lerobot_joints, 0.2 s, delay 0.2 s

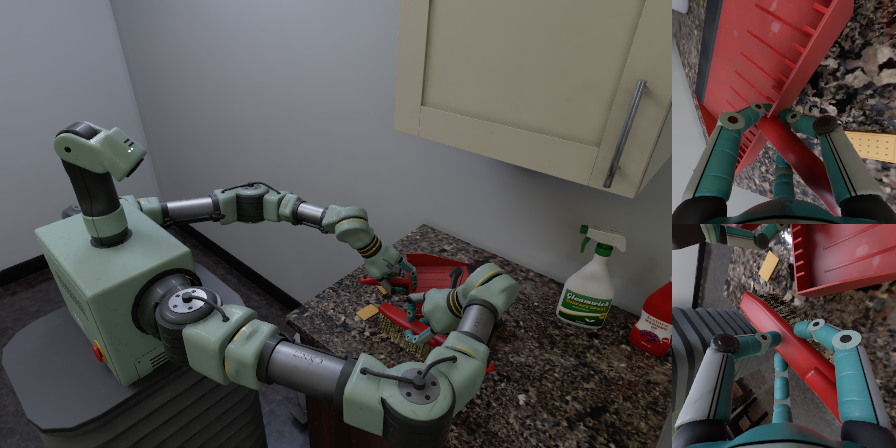R joints 88 75 -88 89 -82 96 -105, 453 -375 118, 2 63 -78, -3 -78 -63, 25, tips 0 -12 141, 23 8 145, -23 9 146. L joints 83 -12 -87 64 -135 70 -108, 582 -257 66, 38 -44 -81, -92 -25 -29, 2, tips 0 3 146, 13 -9 147, -6 -4 145. Torso joints 390. Camera -151 -753 810, 60 60 -53, 70 -71 -2
{"right_j1.pos": 88.3, "right_j2.pos": 74.6, "right_j3.pos": -87.6, "right_j4.pos": 89.5, "right_j5.pos": -82.0, "right_j6.pos": 95.7, "right_j7.pos": -105.2, "right_grip.pos": 18, "right_thumb_x.pos": 0.0, "right_thumb_y.pos": -12.0, "right_thumb_z.pos": 141.4, "right_index_x.pos": 22.9, "right_index_y.pos": 8.4, "right_index_z.pos": 145.3, "right_middle_x.pos": -23.1, "right_middle_y.pos": 9.3, "right_middle_z.pos": 145.6, "left_j1.pos": 82.6, "left_j2.pos": -11.7, "left_j3.pos": -86.8, "left_j4.pos": 64.1, "left_j5.pos": -135.3, "left_j6.pos": 69.6, "left_j7.pos": -108.4, "left_grip.pos": 1, "left_thumb_x.pos": 0.0, "left_thumb_y.pos": 3.4, "left_thumb_z.pos": 145.6, "left_index_x.pos": 13.4, "left_index_y.pos": -9.1, "left_index_z.pos": 146.8, "left_middle_x.pos": -6.0, "left_middle_y.pos": -3.7, "left_middle_z.pos": 145.4, "t1.pos": 390.5}

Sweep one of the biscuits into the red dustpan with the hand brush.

{"right_j1.pos": 96.2, "right_j2.pos": 72.4, "right_j3.pos": -85.1, "right_j4.pos": 93.9, "right_j5.pos": -83.9, "right_j6.pos": 90.4, "right_j7.pos": -79.2, "right_grip.pos": 8, "right_thumb_x.pos": 0.0, "right_thumb_y.pos": -13.8, "right_thumb_z.pos": 142.3, "right_index_x.pos": 2.4, "right_index_y.pos": 6.4, "right_index_z.pos": 136.8, "right_middle_x.pos": -2.6, "right_middle_y.pos": 5.8, "right_middle_z.pos": 137.1, "left_j1.pos": 84.4, "left_j2.pos": 0.4, "left_j3.pos": -85.9, "left_j4.pos": 78.5, "left_j5.pos": -131.8, "left_j6.pos": 73.1, "left_j7.pos": -113.3, "left_grip.pos": 30, "left_thumb_x.pos": 0.0, "left_thumb_y.pos": -27.1, "left_thumb_z.pos": 121.4, "left_index_x.pos": -24.5, "left_index_y.pos": 14.9, "left_index_z.pos": 109.8, "left_middle_x.pos": 28.0, "left_middle_y.pos": 15.4, "left_middle_z.pos": 112.4, "t1.pos": 388.5}
